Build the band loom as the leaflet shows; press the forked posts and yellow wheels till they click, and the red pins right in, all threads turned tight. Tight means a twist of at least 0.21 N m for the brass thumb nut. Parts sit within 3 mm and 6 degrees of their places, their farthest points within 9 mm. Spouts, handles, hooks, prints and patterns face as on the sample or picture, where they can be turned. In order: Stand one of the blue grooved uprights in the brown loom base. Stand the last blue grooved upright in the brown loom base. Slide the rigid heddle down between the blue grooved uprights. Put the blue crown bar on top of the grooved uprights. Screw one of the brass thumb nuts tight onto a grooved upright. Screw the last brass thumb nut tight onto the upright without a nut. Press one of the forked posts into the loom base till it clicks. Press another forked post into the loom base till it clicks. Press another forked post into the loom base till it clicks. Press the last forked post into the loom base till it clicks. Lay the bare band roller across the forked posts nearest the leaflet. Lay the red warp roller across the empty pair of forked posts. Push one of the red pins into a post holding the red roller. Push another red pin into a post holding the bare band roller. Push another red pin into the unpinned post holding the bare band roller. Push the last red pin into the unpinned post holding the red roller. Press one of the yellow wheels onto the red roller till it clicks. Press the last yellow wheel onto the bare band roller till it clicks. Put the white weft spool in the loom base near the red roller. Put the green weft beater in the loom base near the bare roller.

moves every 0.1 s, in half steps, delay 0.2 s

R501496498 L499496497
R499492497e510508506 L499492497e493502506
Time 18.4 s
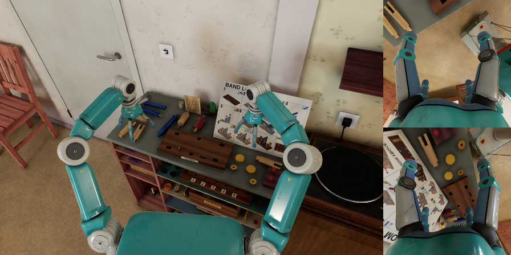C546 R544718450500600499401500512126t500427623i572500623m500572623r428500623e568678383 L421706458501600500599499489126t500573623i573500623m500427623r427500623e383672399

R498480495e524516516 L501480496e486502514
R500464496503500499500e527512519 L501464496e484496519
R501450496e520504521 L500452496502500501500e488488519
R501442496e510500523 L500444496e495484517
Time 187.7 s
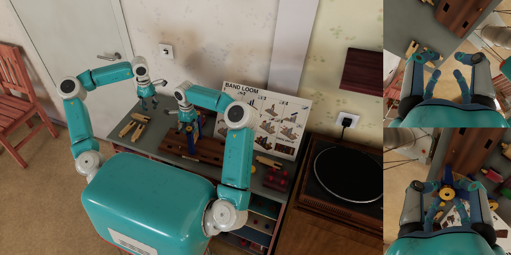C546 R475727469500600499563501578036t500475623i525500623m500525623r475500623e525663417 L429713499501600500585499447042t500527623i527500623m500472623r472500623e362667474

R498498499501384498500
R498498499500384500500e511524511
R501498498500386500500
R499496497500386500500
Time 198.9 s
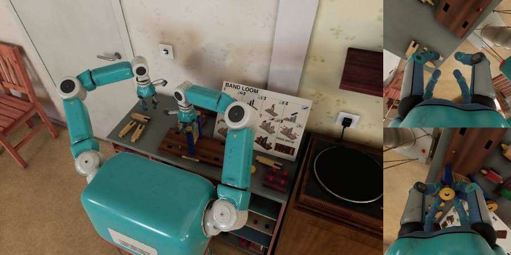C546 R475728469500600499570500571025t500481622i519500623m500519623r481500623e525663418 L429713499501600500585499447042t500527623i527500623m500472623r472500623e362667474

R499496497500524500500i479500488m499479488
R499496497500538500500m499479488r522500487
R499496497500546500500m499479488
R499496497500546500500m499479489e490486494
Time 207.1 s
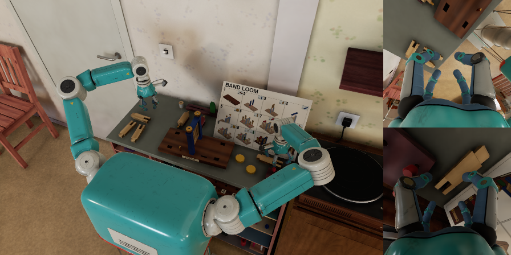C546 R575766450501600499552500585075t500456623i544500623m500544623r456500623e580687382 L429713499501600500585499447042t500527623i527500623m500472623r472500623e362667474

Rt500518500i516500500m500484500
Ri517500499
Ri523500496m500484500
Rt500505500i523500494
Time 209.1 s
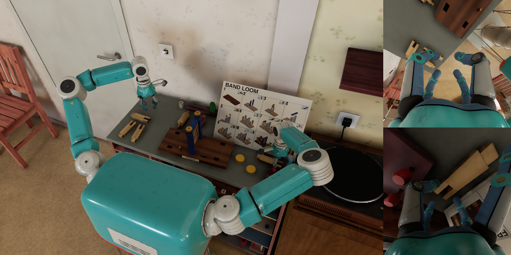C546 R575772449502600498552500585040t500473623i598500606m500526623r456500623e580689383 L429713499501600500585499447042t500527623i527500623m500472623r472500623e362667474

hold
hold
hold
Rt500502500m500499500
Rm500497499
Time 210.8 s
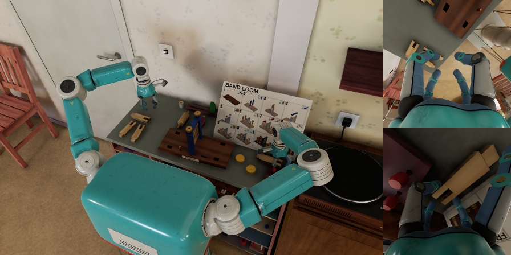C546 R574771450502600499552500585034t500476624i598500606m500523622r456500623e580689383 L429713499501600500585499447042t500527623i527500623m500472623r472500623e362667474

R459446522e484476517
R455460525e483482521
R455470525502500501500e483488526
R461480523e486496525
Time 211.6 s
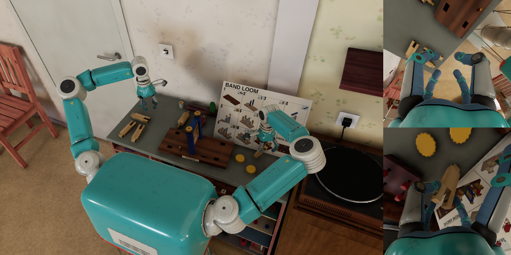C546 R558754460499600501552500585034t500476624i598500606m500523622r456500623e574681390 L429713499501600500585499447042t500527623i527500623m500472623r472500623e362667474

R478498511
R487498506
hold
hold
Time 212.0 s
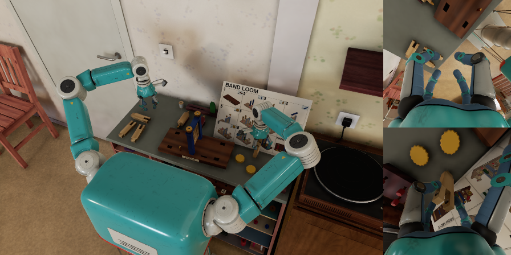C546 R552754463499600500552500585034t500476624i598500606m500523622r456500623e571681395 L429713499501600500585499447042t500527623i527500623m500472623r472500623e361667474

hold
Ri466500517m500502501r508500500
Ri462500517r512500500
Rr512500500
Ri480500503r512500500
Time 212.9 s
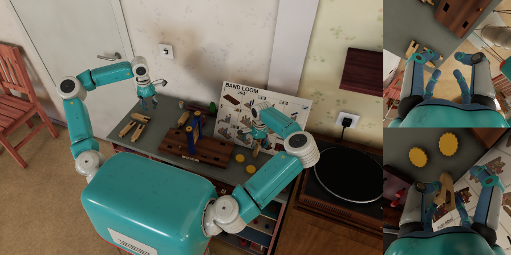C546 R552754463499600501552500585035t500477624i557500623m500526623r471500623e571681395 L429713499501600500585499447042t500527623i527500623m500472623r472500623e361667474

Ri489500500r512500500
Ri488500500r506500500
Ri488500500r505500500
Ri488500500r503500499
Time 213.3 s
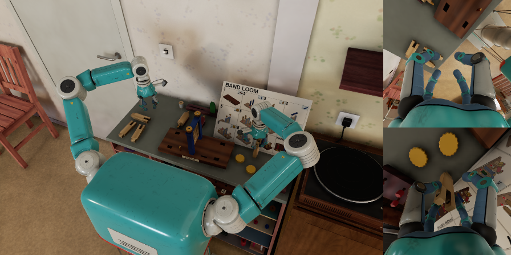C546 R552754463499600501552500585035t500477624i543500623m500526623r484500624e571681395 L429713499501600500585499447042t500527623i527500623m500472623r472500623e361667474

Ri487500500
Ri487500500
Ri487500500
Ri486500500
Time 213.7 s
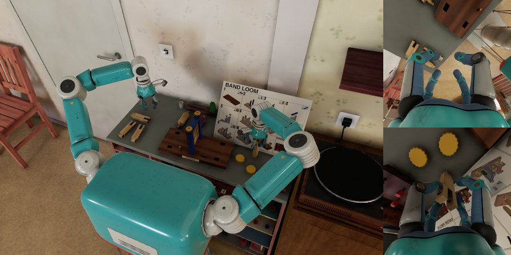C546 R552754463499600501552500585035t500477624i530500624m500526623r488500623e571681395 L429713499501600500585499447042t500527623i527500623m500472623r472500623e361667474

Rt500508497i490500495m500490496r510500495
Rt500522488i474500482m500470484r528500479
Rt500529482i469500472m500462474r535500468
Rt500528482i477500481
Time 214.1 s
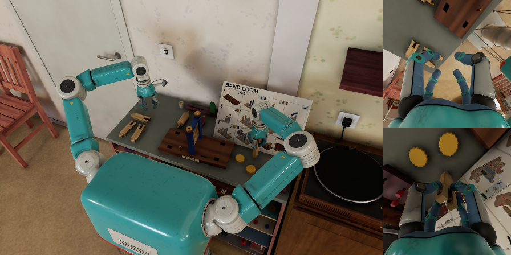C546 R552754463499600501552500585033t500478623i515500623m500525623r490500623e571681395 L429713499501600500585499447042t500527623i527500623m500472623r472500623e361667474

Rt500528482i489500492m500463475r533500469
Rt500529481i501500505m500463475r533500469
Rt500529480m500462473r533500467
Rt500530479i501500503m500462472r534500466
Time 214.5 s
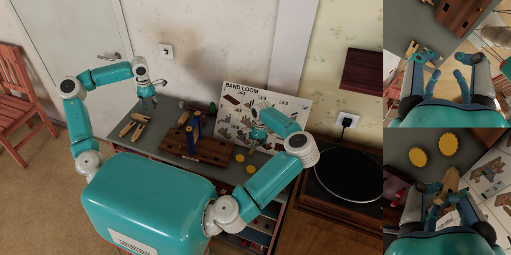C546 R552754463499600501552500585029t500480622i489500602m500522621r493500621e571682395 L429713499501600500585499447042t500527623i527500623m500472623r472500623e361667474

Ri499500502m500461472r534500465
R501490498t500531478i498500501m500460470r535500463
R499476497t500532477i498500500m500460469r535500462
R493462501503492499500i498500499m500459467r536500460
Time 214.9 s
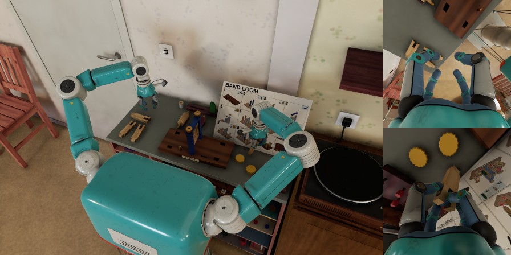C546 R552754463499600501552500585029t500480622i489500604m500522621r494500622e571682395 L429713499501600500585499447042t500527623i527500623m500472623r472500623e361667474

R485454505503478497500t500533476i497500499
R470454512504460495500t500533475i496500498m501458466r537500458
R453458520507440492500t500534474m501457465r537500457e479480515
R438466525509422488500i495500497m501457464r537500456e473482524
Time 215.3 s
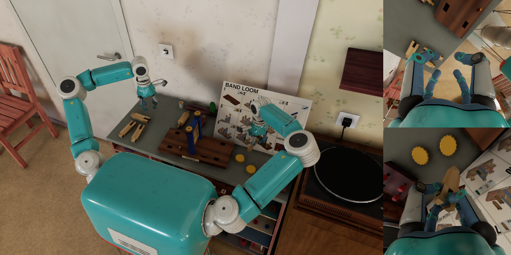C546 R551747464499600502546499589029t500480622i489500604m500522621r494500621e571679394 L429713499501600500585499447042t500527623i527500623m500472623r472500623e361667474

R428474529509408484500t500534473m501456463r538500455e470490533
R422486534508400480500i495500496m501456462r538500454e465496540
R419498535507400477500e461500543
R422506534505402476500e461506543
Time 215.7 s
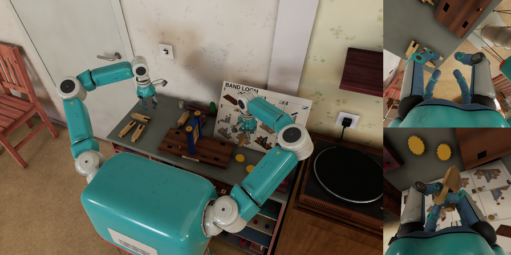C546 R538740470505600509491492599029t500480622i489500604m500522621r494500621e565676399 L429713499501600500585499447042t500527623i527500623m500472623r472500623e362667474

R427514531503406475500e462510541
R438518527502420479500e464510537
R451516521503438482500
R470510512501458487500
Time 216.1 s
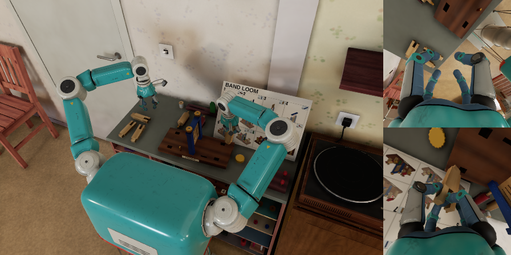C546 R524741477511598517431495572029t500480622i489500603m500522621r494500621e556677409 L429713499501600500585499447042t500527623i527500623m500472623r472500623e362667474

R488504504
R498498499501496498500
Rm501456463
Rm501456463
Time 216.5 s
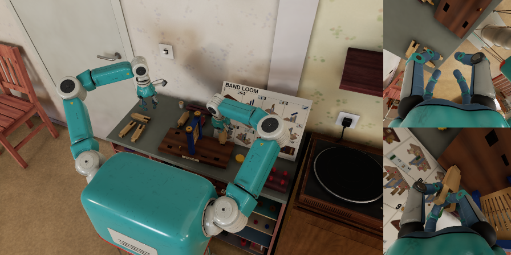C546 R514745481514596523408504538029t500480622i489500603m500522621r494500621e552678413 L429713499501600500585499447042t500527623i527500623m500472623r472500623e362667474

R500498500m501456463
R498500499502500501500m501456463
R499502497504500500500m502456463
R499504497505498498500m502456463
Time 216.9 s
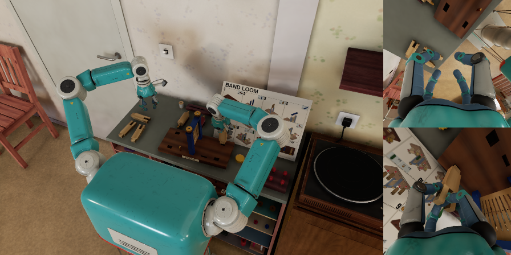C546 R515745481514596523408504538029t500480622i489500603m500522621r494500621e552678413 L429713499501600500585499447042t500527623i527500623m500472623r472500623e362667474

R497504497505498498500m502456463
R497504497505498498500m502456463
Rm502456463
R500498500m502456463
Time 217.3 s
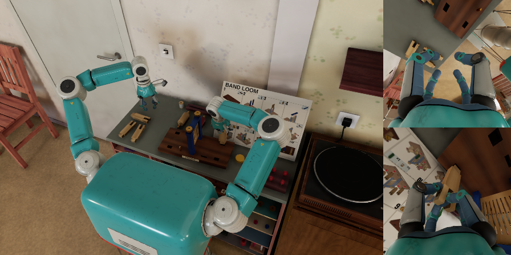C546 R514746481515595527407504537029t500480622i489500603m500522621r494500621e552678413 L429713499501600500585499447042t500527623i527500623m500472623r472500623e361667474

Rm502456463
Rm502456463
Rm502456463
R499498497m502456463r538499455
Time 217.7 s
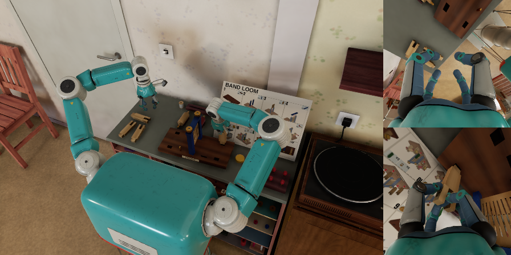C546 R514747481515595528407504537029t500480622i489500603m500522621r494500621e553678413 L429713499501600500585499447042t500527623i527500623m500472623r472500623e362667474

R499502497m502456463r538499455
R498504499500502500500m502456463r538499455
R500506500m502456463r538499455
R501508498m502456463r538499455
R499510497m502456463r537499455
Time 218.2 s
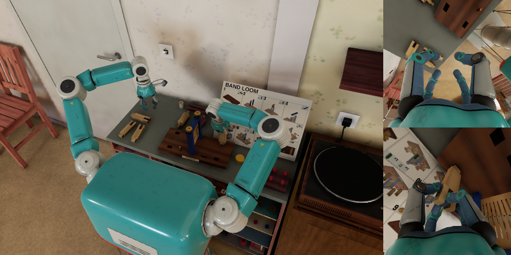C546 R514748481515595528407504537029t500480622i489500603m500522621r494500621e553679413 L429713499501600500585499447042t500527623i527500623m500472623r472500623e362667474

R499512497t501535472m502456463r537499455
R499516497m502456463r537499455
R498518499m502456463r537499455
R498520499m502456463r537499455
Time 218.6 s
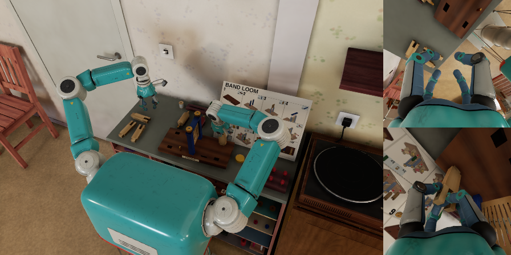C546 R514751481515595528407504538029t500480622i489500603m500522621r494500621e553680414 L429713499501600500585499447042t500527623i527500623m500472623r472500623e362667474

R499520497i495500497m502456463r537499455
R500526496i495500496m502456463r537499456
R499526497t500534473i495500497m500456461r538500454
R499526497
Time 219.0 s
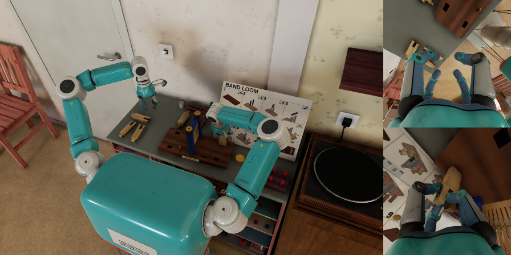C546 R514753481516594529407503538029t500480622i489500603m500522621r494500621e553682414 L429713498501600500585499447042t500527623i527500623m500472623r472500623e361667474

R499520497
R499508497
R499502497e498496499
hold
hold
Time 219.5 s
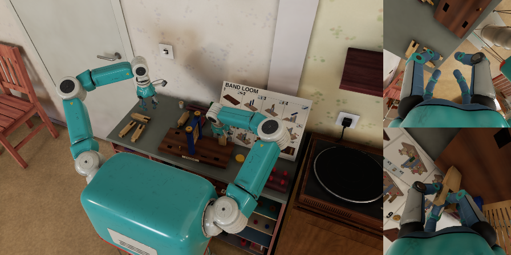C546 R514753481516594529407504538029t500480622i489500603m500522621r494500621e553682414 L429713499501600500585499447042t500527623i527500623m500472623r472500623e361667475

hold
hold
R499496497
R499490497
hold
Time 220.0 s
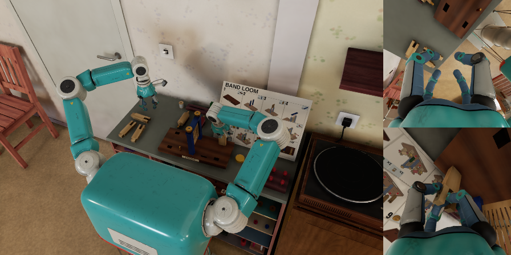C546 R514753481515595529407504538029t500480622i489500603m500522621r494500621e553681414 L429713499501600500585499447042t500527623i527500623m500472623r472500623e362667474

R499490497
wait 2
R498494499t500528482i496500497m500463474r532500467
R499498497t500510495i498500499m500485494r514500491
R499498497t500499500i501500500m500500501r499500500
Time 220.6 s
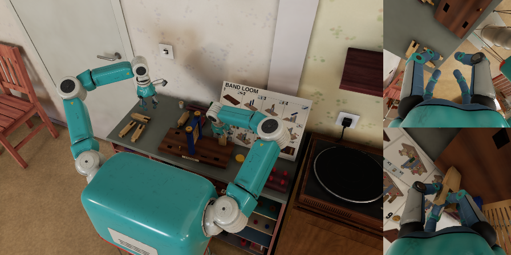C546 R514753481515595528407504538029t500480622i489500603m500522621r495500621e553681414 L429713499501600500585499447042t500527623i527500623m500472623r472500623e361667474

Rt500498500i502500501m500501500r498500500
R501498498500500500500t500498500i503500502m500503500r497500500
Rt500497500i504500502m500503500r496500500
Rt500487500i527500514m500514501r479500501
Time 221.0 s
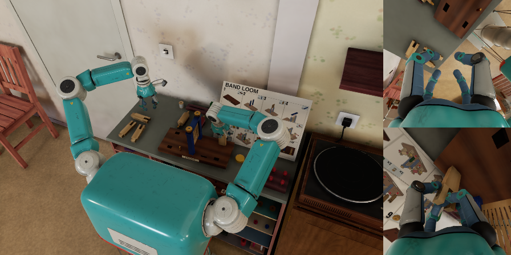C546 R514753481515595528407503538034t500477622i490500603m500524622r492500621e553681414 L429713499501600500585499447042t500527623i527500623m500472623r472500623e361667474

Rt500485501i538500517m500516501r475500502
Rt500491501i546500516m500511501r478500502
Ri543500509m500503501r486500501
Rt500501500i531500505m500498500 L498498499t500503500i503500500m500497500r497500500
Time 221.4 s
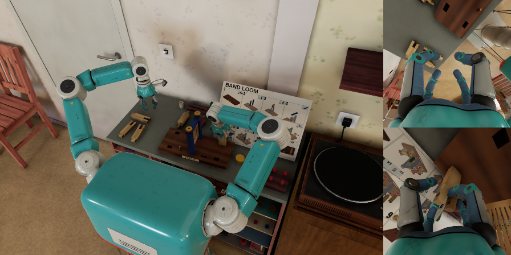C546 R514753481515595528407503538059t500465623i514500616m500536623r474500623e553681414 L429713499501600500585499447042t500527623i527500623m500472623r472500623e362667474

R498488499i505500501m500497500 L494510509500488500500t500511500i511500500m500489500r489500500
R498472499i493500500 L487528523500472500500t500517500i517500500m500483500r483500500
R498458499i490500500 L479548537500454500500m500486500
R500452500 L473562547500442500500
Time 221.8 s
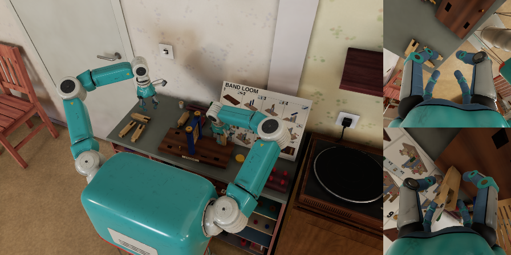C546 R514752481515595528407503538059t500464623i544500623m500536623r465500623e553681414 L428715500500600500588500453053t500534623i533500623m500467623r467500623e361668475

R501454498 L467570556501432498500
R499460497 L465576561501426498500
R499474497 L464580563498424499500e499528513
L466582564498424499500
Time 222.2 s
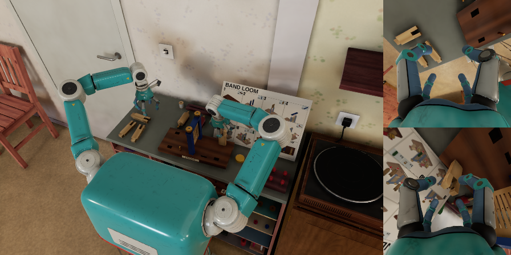C546 R514742481515595528407503538058t500464623i536500623m500536623r464500623e553677412 L422730512501600500600499497075t500544623i544500623m500456623r456500623e359673477

L466580564500424500500
L464580563500424500500
L466576559500428500500
L471570555500434500500
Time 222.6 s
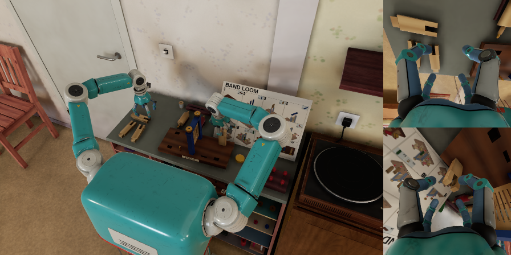C546 R514740481515595528407503538058t500464623i536500623m500536623r464500623e553676412 L415746524501600499589499546076t500545623i544500623m500456623r455500623e359680480

L476558544500446500500
L480542533500458500500
L488522519502476501500
L495506507502492501500
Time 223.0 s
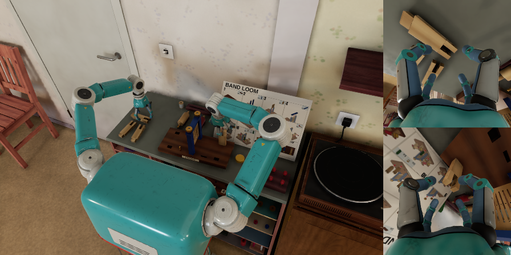C546 R514741481515595528407503538058t500464623i536500623m500536623r464500623e553676412 L408762536502600499556500583076t500545623i544500623m500456623r455500623e363689484

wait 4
L501496498
hold
L501496498
hold
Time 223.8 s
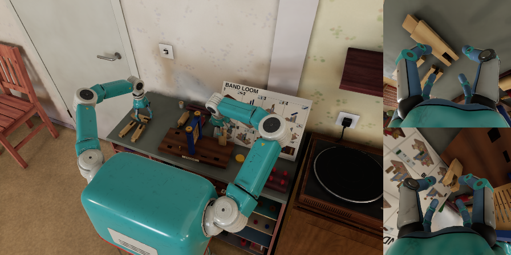C546 R514741481515595528407503538058t500464623i536500623m500536623r464500623e553676412 L407765539501600499547500588076t500545623i544500623m500456623r455500623e364691485

hold
Lt500495500i507500500m500505500r493500500
Lt500486500i508500500m500508500r492500500
Lt500486500i512500499m500508500
Lt500488500i512500499m500508500r496500500
Lt500494500i512500498m500507500
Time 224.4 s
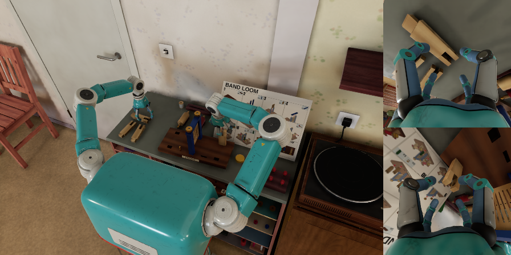C546 R514741481515595528407503538058t500464623i536500623m500536623r464500623e553676412 L407765539501600499547500588067t500540623i549500623m500459623r451500623e364691485

Li512500498m500507500
Li512500497m500506500
Li512500496
Li512500496
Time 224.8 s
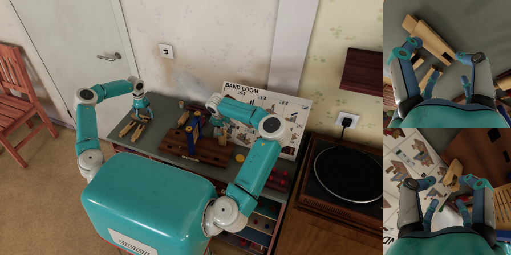C546 R514741481515595528407503538058t500464623i536500623m500536623r464500623e553676412 L407765539501600499547500588046t500528623i564500621m500468623r447500623e364691485

Li511500495
Li509500496
Li507500497
Li502500499
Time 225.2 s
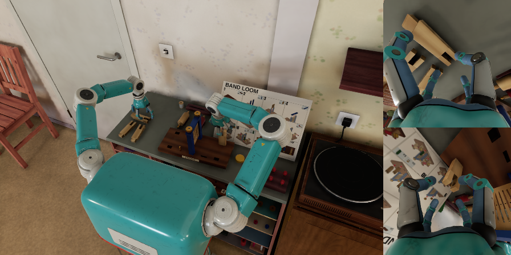C546 R514741481515595528407503538058t500464623i536500623m500536623r464500623e553676412 L407765539501600499547500588043t500528623i577500617m500471623r447500623e364691485

L498502499i501500500
L496510500i501500500
L495522502
L496530500
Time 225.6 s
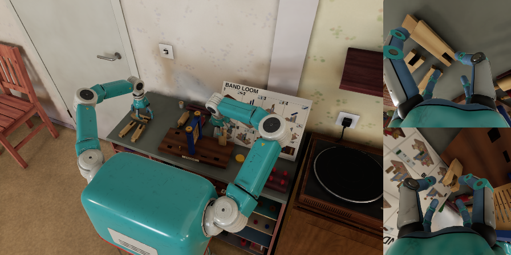C546 R514741481515595528407503538058t500464623i536500623m500536623r464500623e553676412 L407766539501600499547500588043t500528623i581500615m500471623r447500623e364691485

L498528499i501500499
L498522499i501500499
L498510499
Li501500500
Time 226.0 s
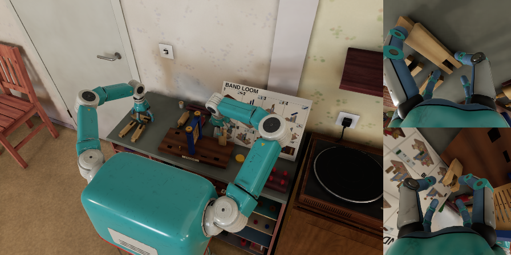C546 R514741481515595528407503538058t500464623i536500623m500536623r464500623e553676412 L406772539501600499547500588043t500528623i583500615m500471623r447500623e364694485

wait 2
Lt500499500i501500499m500501500
Lt500498500m500503499
Li501500500
Lt500498500i501500500m500503499
Lt500498500
Lt500498500i501500500m500502500
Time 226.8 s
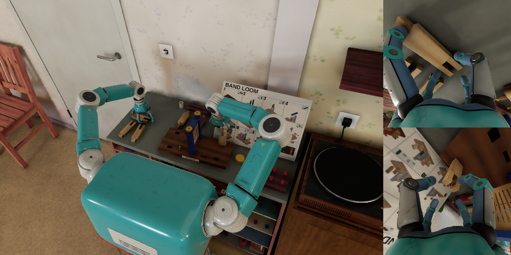C546 R514741481515595528407503538058t500464623i536500623m500536623r464500623e553676412 L406773539501600500547500588038t500526623i584500614m500474622r447500623e365695486

Lt500498500m500502500
Lt500498500i501500499
Lt500498500i502500499m500502499
hold
Lt500498500m500503499
Lm500502500
L500494500i501500500
L496480500e503486499
L492460503i501500499
L484444509i502500499
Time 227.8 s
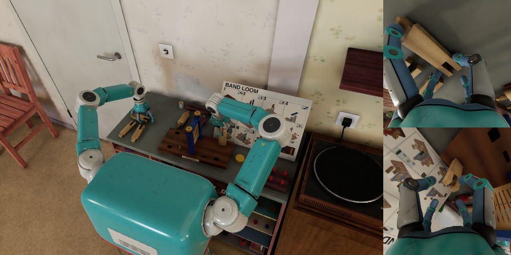C546 R514741481515595528407503538058t500464623i536500623m500536623r464500623e553676412 L406773539501600499547500588034t500523624i588500613m500476622r447500623e364695486

L474436511501500503500
L465440516
L459446522
L454458523
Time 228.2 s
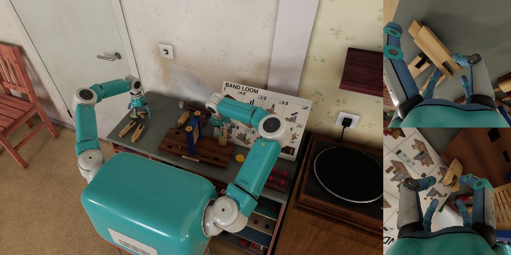C546 R514741481515595528407503538058t500464623i536500623m500536623r464500623e553676412 L402763541501600500547500588034t500523624i590500612m500476622r447500623e363690484

L456468523501500503500
L460480520
L465488518
L465494518502500501500
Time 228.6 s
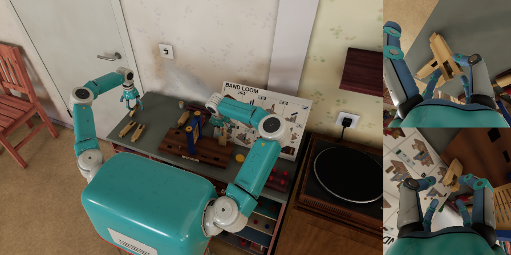C546 R514741481515595528407503538058t500464623i536500623m500536623r464500623e553676412 L393754546500600500547500588034t500523624i590500612m500476622r447500623e361688483

L467496517
L471496514
L478498511
L487498506
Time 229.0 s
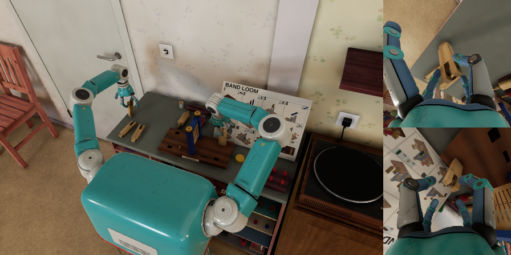C546 R514741481515595528407503538058t500464623i536500623m500536623r464500623e553676412 L385753550499600501547500588034t500523624i590500612m500476622r447500623e360689483

hold
hold
hold
Li472500511m500498501r509500500
